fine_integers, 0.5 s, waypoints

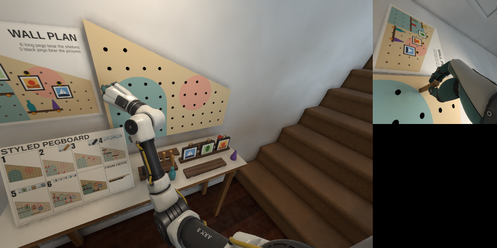R 705 -188 450, 98 -22 2, 18 85 50, 5, tips 15 37 124, 24 58 125, 6 57 125, -10 43 56, -22 42 51. Base. Head -40 26. Camera 124 -62 647, 63 -57 -52, -64 -77 8
70461,-18838,44974,5665,14465,2424,543,1543,3662,12376,2373,5755,12523,598,5657,12501,-998,4258,5594,-2200,4236,5090,0,0,0,-6945,4576

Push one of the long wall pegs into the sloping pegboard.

71137,-19035,44940,5669,14466,2426,0,1703,5367,11715,2178,4815,12112,564,4770,12070,-1009,4277,5583,-2165,4237,5077,-1,-4,0,-6941,4577
